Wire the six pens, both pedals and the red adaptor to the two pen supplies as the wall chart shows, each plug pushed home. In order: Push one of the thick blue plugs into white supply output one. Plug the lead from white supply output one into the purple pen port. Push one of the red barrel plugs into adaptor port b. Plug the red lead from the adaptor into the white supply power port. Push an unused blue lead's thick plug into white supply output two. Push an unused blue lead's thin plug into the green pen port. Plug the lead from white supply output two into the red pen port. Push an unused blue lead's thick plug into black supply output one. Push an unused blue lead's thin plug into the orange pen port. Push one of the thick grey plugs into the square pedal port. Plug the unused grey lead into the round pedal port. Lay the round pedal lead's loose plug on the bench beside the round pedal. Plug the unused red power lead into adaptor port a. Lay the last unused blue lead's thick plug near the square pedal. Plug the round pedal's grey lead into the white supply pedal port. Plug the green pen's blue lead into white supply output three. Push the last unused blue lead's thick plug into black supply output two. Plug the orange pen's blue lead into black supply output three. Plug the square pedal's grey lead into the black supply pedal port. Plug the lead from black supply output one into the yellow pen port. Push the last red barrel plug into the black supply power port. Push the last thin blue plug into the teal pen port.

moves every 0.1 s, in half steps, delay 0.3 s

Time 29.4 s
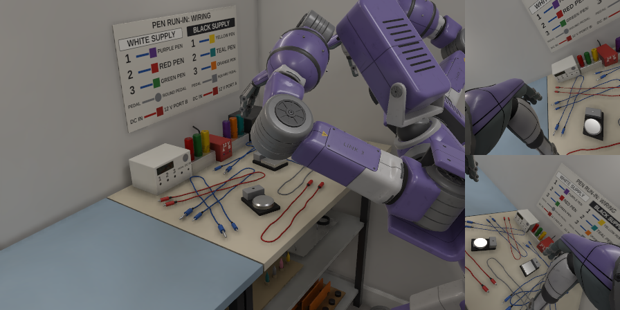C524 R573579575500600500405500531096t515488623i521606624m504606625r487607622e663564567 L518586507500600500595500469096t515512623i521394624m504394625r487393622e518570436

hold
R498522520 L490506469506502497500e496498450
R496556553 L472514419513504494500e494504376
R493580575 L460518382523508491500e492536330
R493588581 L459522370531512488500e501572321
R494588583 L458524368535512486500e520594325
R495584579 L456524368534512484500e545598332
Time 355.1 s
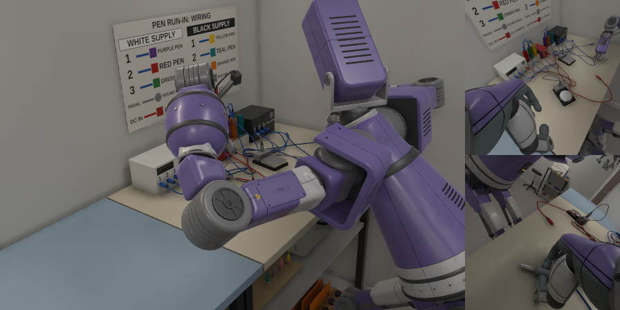C524 R583667601506600497446500416003t517533607i518558608m506543574r490540566e654605594 L493603484543590492534475409015t517474607i517432608m506456574r490460566e487597405

Rt503519489i504481488m500500497r500500497
Ri504481489m500500497
Rm500500497r500500497
Ri504481488m500500497r500501497
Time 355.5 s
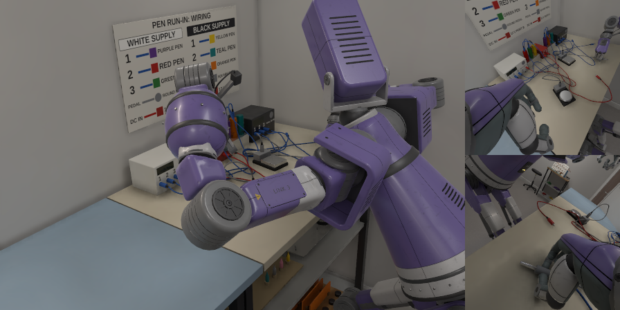C524 R583667601506600496446500416000t518535605i519557606m507543570r490540562e654605594 L493603484543590491534475409015t517474607i517432608m506456574r490460566e487597405

R500500502
R500490502m500500497r500501498
R498478502
R495464507500502500500m500501498r500501498
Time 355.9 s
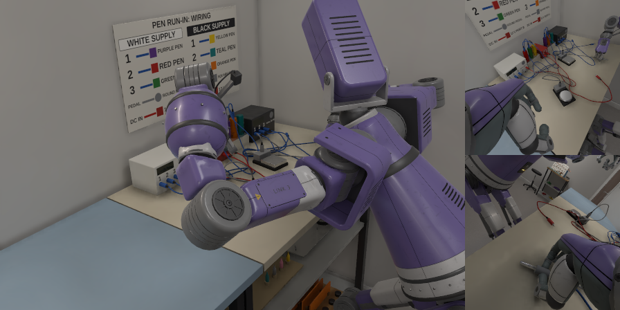C524 R583667601506600496446500416000t518535605i519557607m507543566r490541559e654605594 L493603484543590491534475409015t517474607i517432608m506456574r490460566e487597405

R489458513502508498500
R486462518502524498500
R484466520504540498500
R484474520504546496500
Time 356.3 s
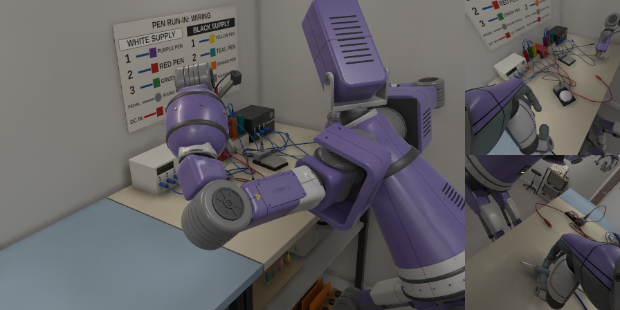C524 R582662602506600497445500417000t518535605i519557607m507544564r490542557e654604594 L493603484543590491534475409015t517474607i517432608m506456574r490460566e487597405

R484478520504548496500
R484482522504548496500
R486486522504548496500
R486486520504548496500
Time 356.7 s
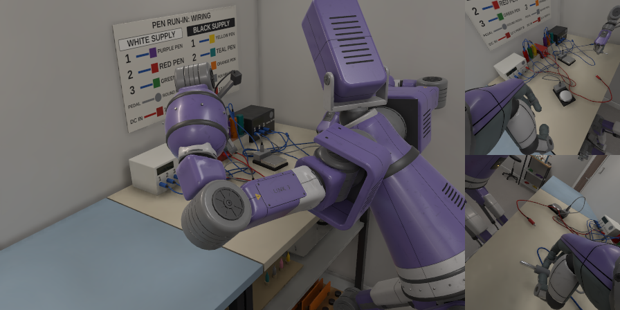C524 R579655606508600497424504435000t518535605i519557607m507544563r490542556e656604592 L493603484543590491534475409015t517474607i517432608m506456574r490460566e487597405

R486488520502548496500
R486488522502546496500
R488490521502546496500e504504498
R488490521502548496500
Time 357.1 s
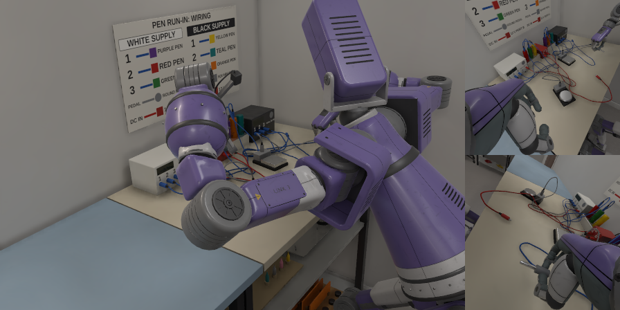C524 R576652611510599496407508465000t518535605i519557607m507544563r490542556e658603590 L493603484543590491534475409015t517474607i517432608m506456574r490460566e487597405

R488492520501548494500
R486494520499548494500
R486494520499548494500
R486494522500548496500
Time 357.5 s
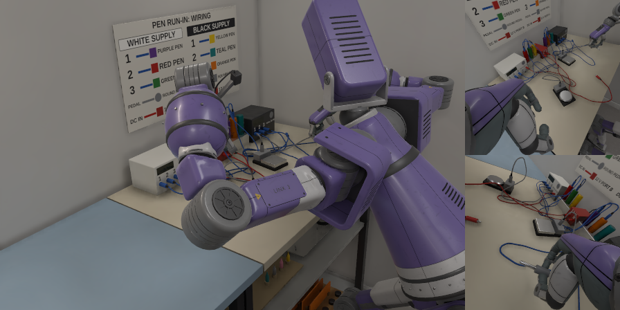C524 R573650615512599493401512499000t518535605i519557607m507544563r490542556e658603590 L493603484543590492534475409015t517474607i517432608m506456574r490460566e488596405

R488496521500548496500
R488496520497548494500
R488496520497550494500
R486498522498548496500
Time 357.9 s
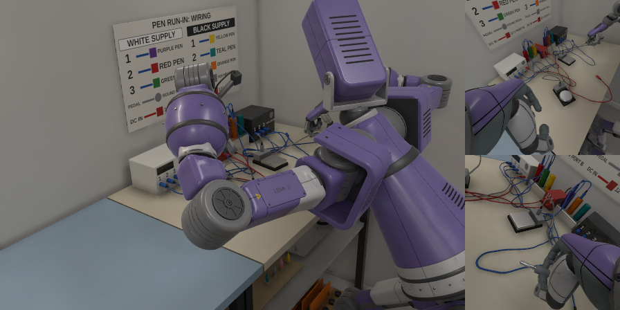C524 R571649619513598488407516532000t518535605i519557607m507544563r490542556e656602592 L493603484543590491534475409015t517474607i517432608m506456574r490460566e488596405

R488498521498546496500
R488498521498548496500
R488498520498550496500t502519489i505481486m500501499r500501500
R488498520496548496500
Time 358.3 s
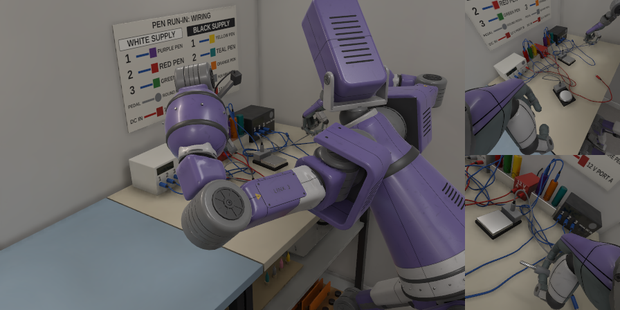C524 R568648623511598482424520562000t518535605i519557607m507544563r490542556e652603595 L493603484543590491534475409015t517474607i517432608m506456574r490460566e488596405

R488498521496548496500
R488500521496548496500
R488502521496548496500
R486500522496548498500
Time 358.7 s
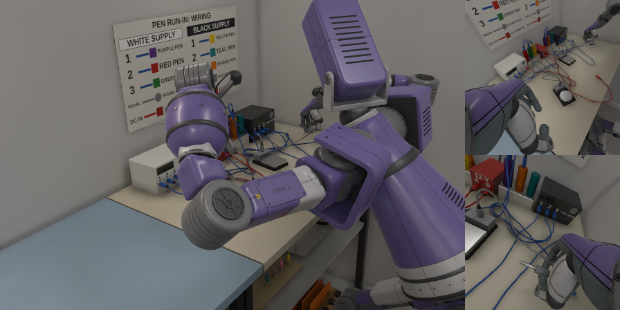C524 R565648627506597476450524583001t518536605i519557607m507545563r490543556e647603599 L493603484543590491534475409015t517474607i517432608m506456574r490460566e488596405

R486500522496548498500
R488502521494548499500
R488502521494546501500
R486502522496548500500e468496518
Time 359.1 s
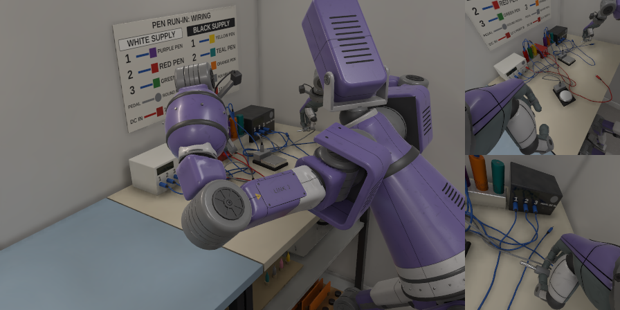C524 R563648632498596471482528594001t518536605i519557607m507545563r490543556e640605603 L493603484543590491534475409015t517474607i517432608m506456574r490460566e488596405

R486500522496548500500e465498514
R487500524496548500500e465502514
R487504524494548501500
R485502526496546502500
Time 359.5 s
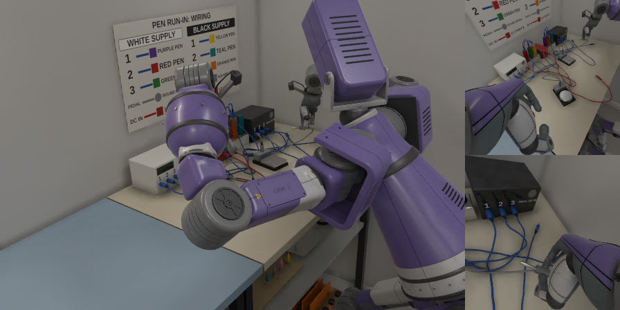C524 R560648636488595470515532594001t518536605i519557607m507545563r490543556e633605606 L493603484543590491534475409015t517474607i517432608m506456574r490460566e487597405

R483502526496546502500
R481504528496546502500
R483504526496542502500
R490502517498526502500
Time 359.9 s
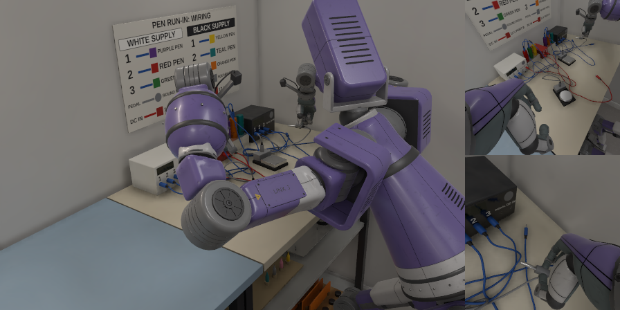C524 R556648642476593473545535582001t518536605i519557607m507545563r490543556e626606609 L493603484543590491534475409015t517474607i517432608m506456574r490460566e487597405

R495500507
R498500500502502500500
hold
hold
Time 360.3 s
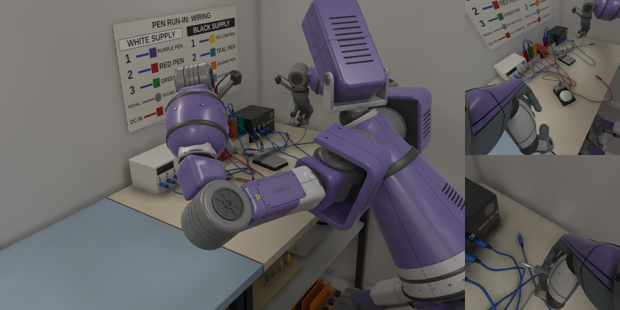C524 R553649646469592477563538568001t518536605i519557607m507545563r490543556e621607610 L493603484543590491534475409015t517474607i517432608m506456574r490460566e487597405

hold
B500495500
B500487500
B500479500
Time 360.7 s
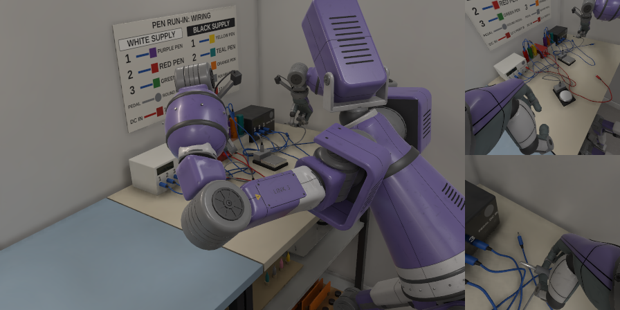C524 R553649646469592478563537568001t518536605i519557607m507545563r490543556e620607610 L493603484543590491534475409015t517474607i517432608m506456574r490460566e487597405

B499476500
B499478500
B500486500
R500498498
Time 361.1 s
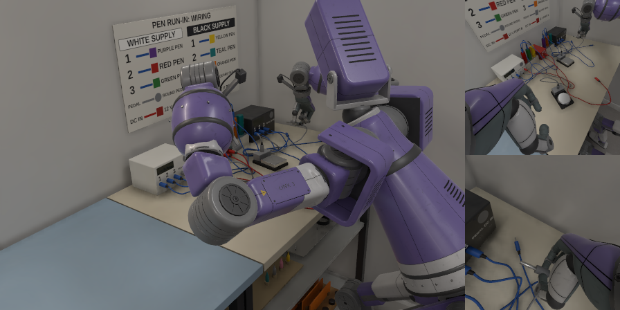C524 R557649652469592478563537568001t518536605i519557607m507545563r490543556e625607616 L497603490543590491534475409015t517474607i517432608m506456574r490460566e492597411

hold
hold
hold
hold
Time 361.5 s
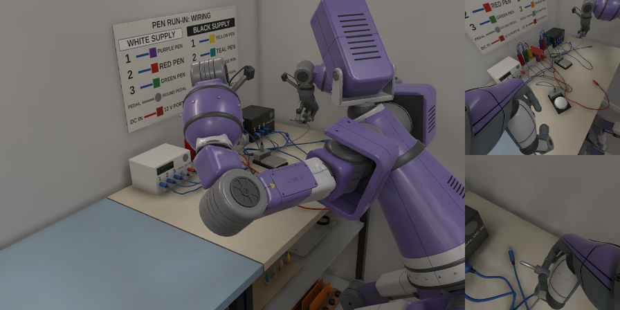C524 R559649655469592478563538568001t518536605i519557607m507545563r490543556e627607619 L499603493543590491534475409015t517474607i517432608m506456574r490460566e494597414

Rt502518490i505480486
hold
hold
R475516513500502500500
R451534526498504500500
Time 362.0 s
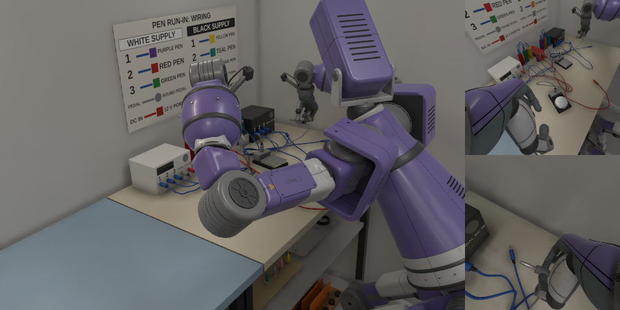C524 R559649654469592478563537568001t518535605i519557607m507545563r490543556e627607618 L499603493543590491534475409015t517474607i517432608m506456574r490460566e494597414

R439542533498504498500
R446538537498506500500
R454530534
R461524531500504500500
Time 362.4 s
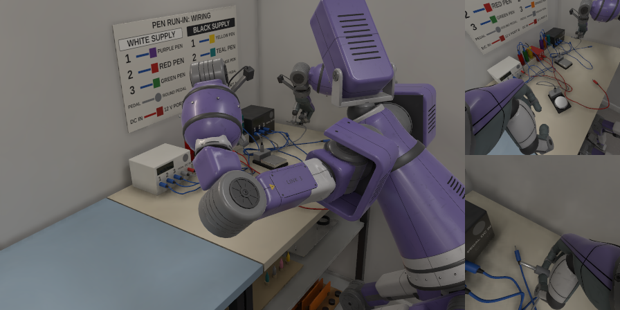C524 R553653658469592477564538566001t517535606i519557607m507545563r490543556e618609620 L500603493543590491534475409015t517474607i517432608m506456574r490460566e494597414

R469514526
R474508519
R487504510
hold
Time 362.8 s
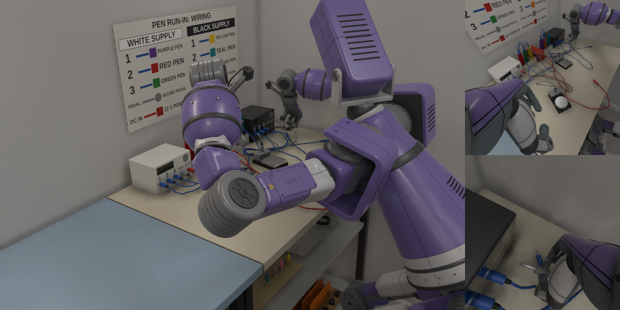C524 R544659665468592477566539564001t517535606i519557607m507545563r490543556e606611620 L500603493543590491534475409015t517474607i517432608m506456574r490460566e494597414

R500500502
hold
hold
hold
